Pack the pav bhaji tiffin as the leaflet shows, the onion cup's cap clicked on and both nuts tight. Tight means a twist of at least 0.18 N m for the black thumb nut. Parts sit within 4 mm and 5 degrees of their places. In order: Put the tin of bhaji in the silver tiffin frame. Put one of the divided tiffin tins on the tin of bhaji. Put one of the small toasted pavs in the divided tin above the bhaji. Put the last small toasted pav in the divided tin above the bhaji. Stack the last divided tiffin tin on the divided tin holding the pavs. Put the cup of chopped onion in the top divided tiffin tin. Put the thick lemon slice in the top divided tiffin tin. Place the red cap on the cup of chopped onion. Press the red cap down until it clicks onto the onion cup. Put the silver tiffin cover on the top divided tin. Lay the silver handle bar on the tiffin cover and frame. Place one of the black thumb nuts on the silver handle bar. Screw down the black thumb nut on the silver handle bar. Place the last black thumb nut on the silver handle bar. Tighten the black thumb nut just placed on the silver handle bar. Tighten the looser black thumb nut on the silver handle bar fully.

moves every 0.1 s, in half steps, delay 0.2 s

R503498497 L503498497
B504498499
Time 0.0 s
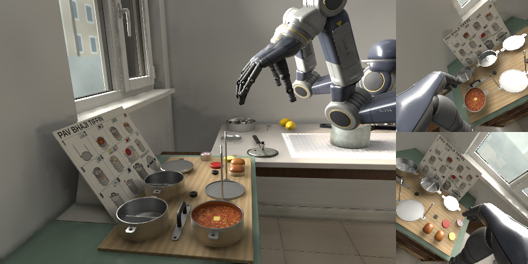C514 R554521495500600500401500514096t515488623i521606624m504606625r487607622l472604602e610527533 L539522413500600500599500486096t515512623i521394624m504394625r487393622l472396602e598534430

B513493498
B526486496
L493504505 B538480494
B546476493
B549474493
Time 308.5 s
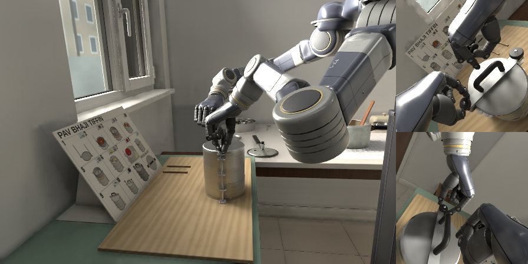C514 R506556459486594470460467414000t521544581i517548624m506543574r490540566l478539560e575513553 L512559437499600500593501463002t503465624i528440626m506456572r490459564l478460558e540524350

Lt496503500
Lt500506500i498495500
Lt508508500i492493500
Lt514508500i487493500
Lt514506500i488495500
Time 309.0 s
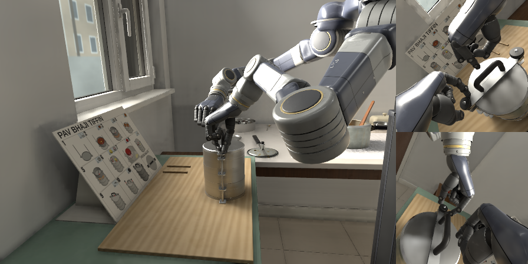C514 R506556459486594470460467414000t521544581i517548624m506543574r490540566l478539560e575513553 L512559437499600500593501463010t501470624i527435625m506456572r490459564l478460558e540524349

Lt509499500i493502500
Lt504490498i498510498
Lt502484497i501516497
Lt498486497i501514497
Li502513497
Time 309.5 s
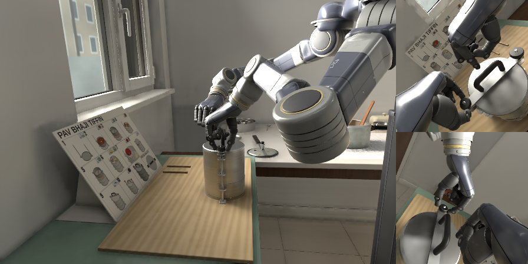C514 R506556459486594470460467414000t521544581i517548624m506543574r490540566l478539560e575513553 L512559437499600500593501463011t515472624i516435625m506456572r490459564l478460558e540524349

hold
Lt499487496i503513496
Lt499486497
Lt499486497i503514496
Lt499486497
Lt499485496
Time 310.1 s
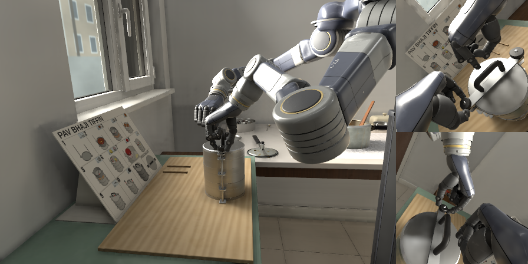C514 R506556459486594470460467414000t521544581i517548624m506543574r490540566l478539560e575513553 L512559437499600500593501463009t511471624i518436625m506456572r490459564l478460558e540524349

Li501514495
Lt499500500i502500500
Lt499503500i503498500
Lt498504500i502496500
Lt499504500i500497500
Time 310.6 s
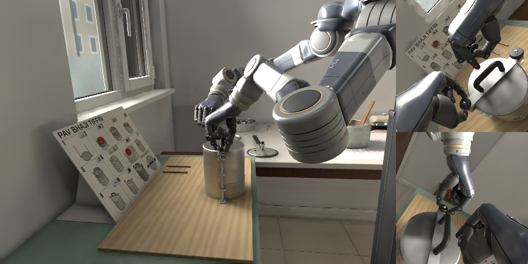C514 R506556459486594470460467414000t521544581i517548624m506543574r490540566l478539560e575513553 L512559437499600500593501463010t508470624i521436626m506456572r490459564l478460558e540524349

Lt503503500i497497500
Lt506502500i494498500
Lt507502500i493498500
Lt505499500i496501500
Lt503492499i499508499
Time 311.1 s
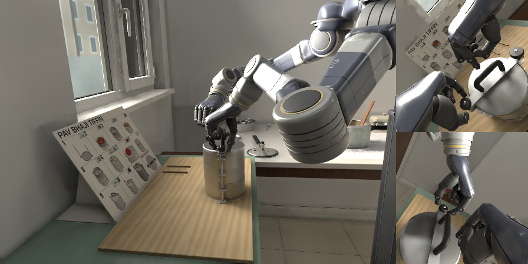C514 R506556459486594470460467414000t521544581i517548624m506543574r490540566l478539560e575513553 L512559437499600500593501463016t511475624i518431626m506456572r490459564l478460558e540524349

Lt502486497i501514497
Lt501485497i501515497
Lt498487497i502514497
Li502513496
hold
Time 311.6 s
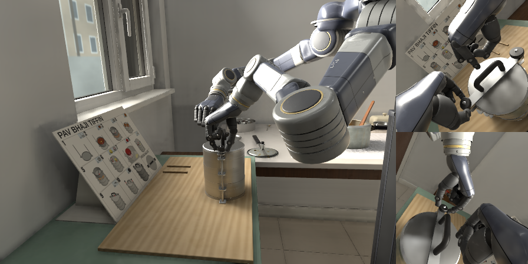C514 R506556459486594470460467414000t521544581i517548624m506543574r490540566l478539560e575513553 L512559437499600500593501463010t514471624i515436625m506456572r490459564l478460558e540524349

Li502513496
hold
Lt500487496i503513496
hold
hold
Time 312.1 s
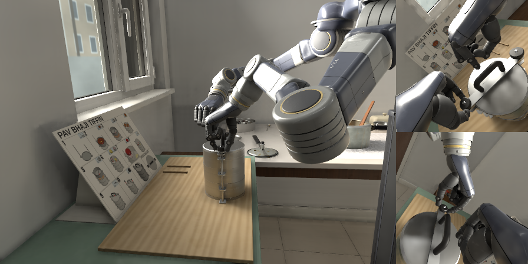C514 R506556459486594470460467414000t521544581i517548624m506543574r490540566l478539560e575513553 L512559437499600500593501463010t512471624i516436625m506456572r490459564l478460558e540524349

Lt500487497
Lt503491498i501509497
Lt501499500i500500499
Lt500505500i500495500
Lt500505500
Lt501504500
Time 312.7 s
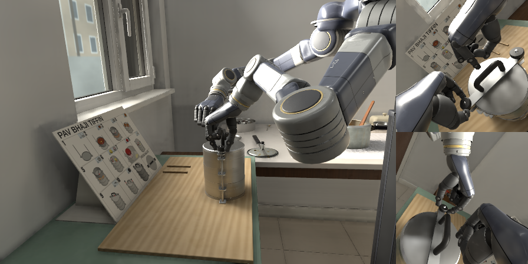C514 R506556459486594470460467414000t521544581i517548624m506543574r490540566l478539560e575513553 L512559437499600500593501463010t512471624i517435625m506456572r490459564l478460558e540524349

Lt502502500i499499500
Lt502501500i498499500
Lt499500500i501500500
Lt501500500i499500500m500500501
Li499500500m500500502r500501501l500501501
Lm500501503
R501502498 Lm500500501r500501501
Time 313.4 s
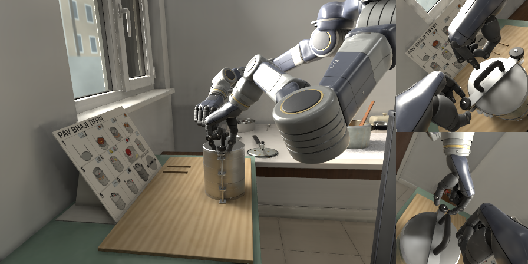C514 R506556459486594470460467414000t521544581i517548624m506543574r490540566l478539560e575513553 L512559437499600500593501463018t514476624i516431625m506456572r490459564l478460558e540524349

R501510498 Lm500500501r500500501l501500501
R503520497
R503524497
R503522497
R501518498
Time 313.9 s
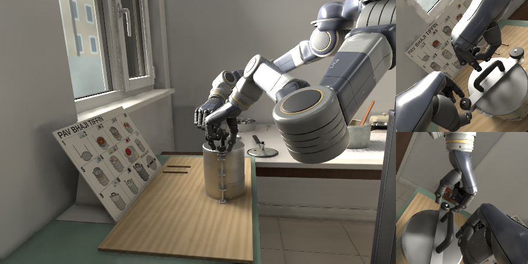C514 R506560458486594470460467414000t521544581i517548624m506543574r490540566l478539560e576516552 L512559437499600500593501463017t515476624i515431625m506456574r490460566l479461560e540524349

R502516501
R502522501i500501500
R500526500
R500526500504500498500
Ri500502501
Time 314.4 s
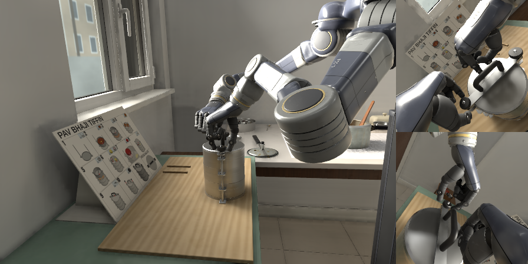C514 R506561458485594469460465415000t521544581i517548624m506543574r490540566l478539560e577518551 L513559437499600500593501463017t515476624i515431625m506456574r490460566l479461560e541524349

Ri499503501
Ri500502501
Ri500499500 Lt501496500i500505500
Ri499500500
Ri500499500 Lt500496500i500505500
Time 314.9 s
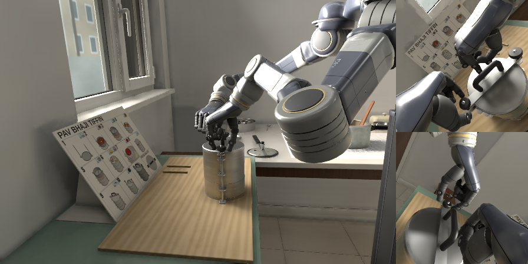C514 R506561458485594469460465415000t521544581i517548625m506543574r490540566l478539560e576518551 L513559437499600500593501463017t515476624i515431625m506456574r490460566l479461560e540524350

Lt500497501i499500500
Lt500497500
Lt500498499i500506498l500500499
Lt501494498i502511497m500500497r500500498l500500498
Lt500491497i502514496r500500497l500500497
Lm500500497l501500497
Lt500490497i502512497m500500497r500500497
Lm500500497r500500497l501499498
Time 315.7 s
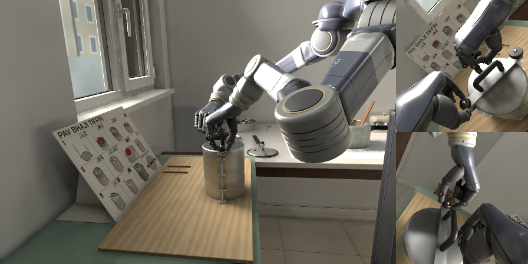C514 R506561458485594469460465415000t521544581i517548624m506543574r490540566l478539560e576518551 L512559437499600500593501463010t515471624i515435625m507456572r490460563l479461557e540524349

Lm500500497l500500498
Lm500500497r500500497l500500498
hold
Lt500491498m500500497r500500497l500499498
hold
Lm500500497r499499498l500499498
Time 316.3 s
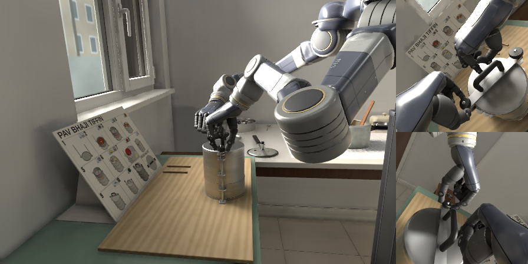C514 R506561458485594469460465415000t521544581i517548624m506543574r490540566l478539560e576518551 L512559437499600500593501463010t515471624i515435625m507456567r491460559l479461554e540524349

Ri499501500
hold
Ri499500500 Lm500499499r500499499l500499499
Ri499501500
hold
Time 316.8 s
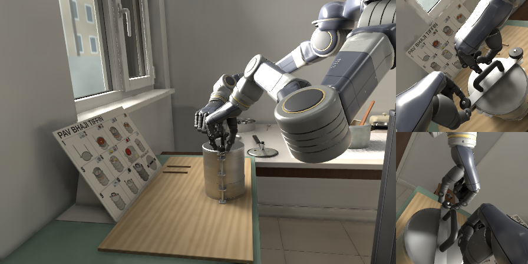C514 R506561458485594469460465415000t521544581i517548624m506543574r490540566l478539560e576518551 L512559437499600500593501463010t515471624i515435625m507455563r490459557l478459551e540524349

Ri500501500 Lr500498499
Ri499502501
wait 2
Lt501493498i501507498m500500501r500500501l500500501
Lt500504500i500496500m500500502r500501502
Lt500505500i500495500m500500503r500501502l500501502
Lr500501502l501501502
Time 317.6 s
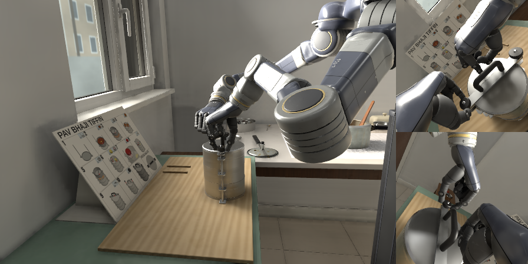C514 R506561458485594469460465415000t521544581i517548624m506543574r490540566l478539560e576518551 L512559437499600500593501463011t515471624i515435625m507455563r490457556l478458551e540524349

Lt501502500i499498500m500500502r500500502l501501502
Lt502501500m500500502r500500502
Lt502499500i500501500l500500501
Lt501495499i501506499m500500502r500500501l500500501
Lt500488498i501512498
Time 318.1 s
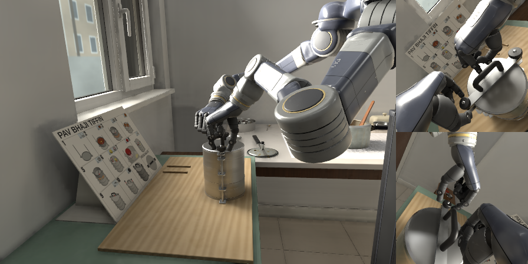C514 R506561458485594469460465415000t521544581i517548625m506543574r490540566l478539560e576518551 L513559437499600500593501463018t517475624i515430625m507455567r490458560l479460554e540524350

Lt500484497i502516497r500500501
Ri499502501 Lt497487497i502514497l500500501
Li503514497
Lt496487497i503514496m500500501
Ri500501500 Lt496487497i504515496
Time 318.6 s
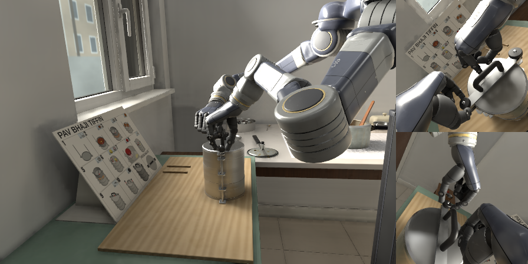C514 R506561458485594469460465415000t521544581i517549625m506543574r490540566l478539560e576518551 L513559437499600500593501463010t515470624i516435626m507455568r490458561l478460555e540524350

Ri499500500 Lt496486497i504515496
Ri500499500 Lt497485497i504516496
Lt498484497i503516495r500500501
Lt500483497i502516495
Li500516495
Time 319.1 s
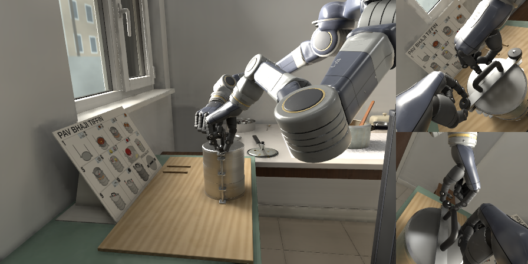C514 R506561458485594469460465415000t521544581i517549625m506543574r490540566l478539560e576518551 L513559437499600500593501463006t506468624i524438626m507455569r490458561l478460555e540524350

Lt497498500i503502500
Lt495502500i503499500
Lt495503500i503497500
Lt500505500i499495500
Ri500499500 Lt508508500i493493500
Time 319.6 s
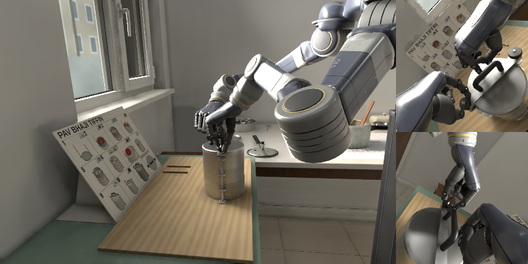C514 R506561458485594469460465415000t521544581i517549625m506543574r490540566l478539560e576518551 L513559437499600500593501463004t499466624i531439625m507455569r490458562l478460556e540524349

Lt515508500i486493500
Lt516506500i486495500
Lt510500500i491501500
Lt504492499i497509499
Lt501485497i501515497
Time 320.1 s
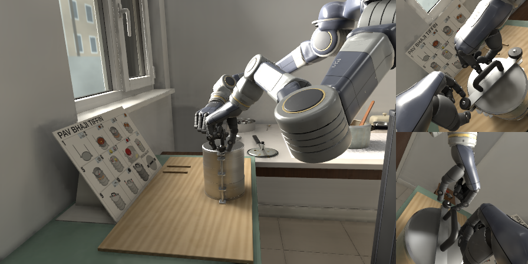C514 R506561458485594469460465415000t521544581i517548624m506543574r490540566l478539560e576518551 L512559437499600500593501463017t516475624i516431626m507455569r490458562l478460556e540524349

Ri500501500 Lt497486497i502515497
Li502514496
R503524500 Li503514496
Ri499502501 Lt497487496i504514495
Lt496486496i505515495
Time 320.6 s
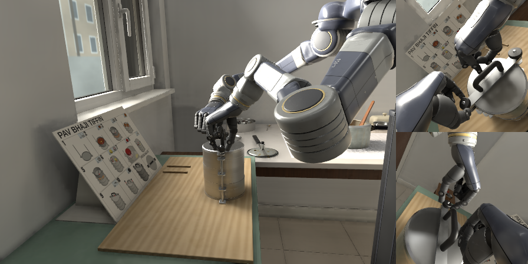C514 R506561458485594469460465415000t521544580i517548624m506543574r490540566l478539560e576518551 L512559437499600500593501463010t515470624i515435626m507455569r490458562l478460556e540524350

Lt496485497i505515496
Lt497484497i504516496
Lt499483497i503516496
Ri499500500 Li500516495
Lt495497500i503503500
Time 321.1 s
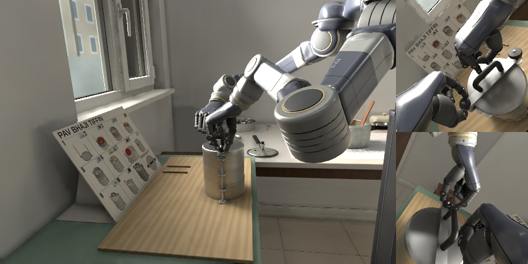C514 R506561458485594469460465415000t521544581i517549625m506543574r490540566l478539560e576518551 L513559437499600500593501463006t507468624i524437626m507455569r490458562l478460556e540524350

Ri500499500 Lt495500500i503501500
Lt494501500i505499500
Lt498503499i502498499
Lt504506500i495494500
Ri500498499 Lt512508500i488492500
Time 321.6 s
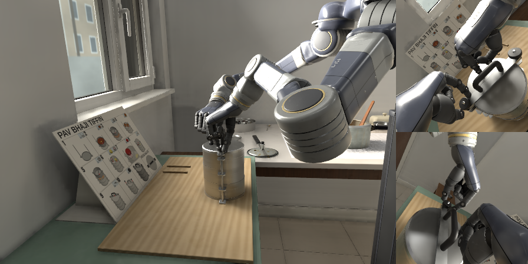C514 R506561458485594469460465415000t521544581i517549625m506543574r490540566l478539560e576518551 L513559437499600500593501463004t499467624i531439626m507455569r490458562l478460556e540524350

Lt516507500i485493500
Lt513503500i489498500
Lt507495499i495506499
Ri501496499 Lt502488498i500513498
Lt501485497i502516497
